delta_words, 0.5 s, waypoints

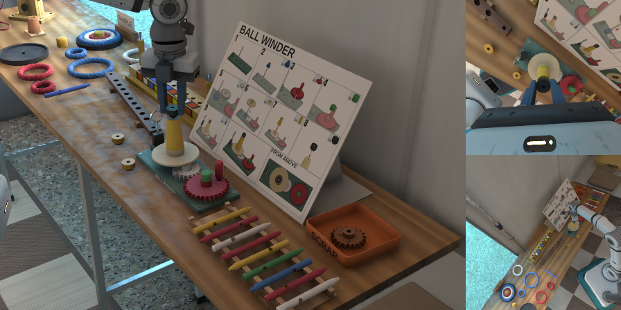R -127 591 1184, 0 100 0, 97 1 -26, 28. Base. Camera 745, 0 51 86, 100 0 0

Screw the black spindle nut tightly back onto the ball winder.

R down 1 cw 46 tipleft 1 close 6 B500500500
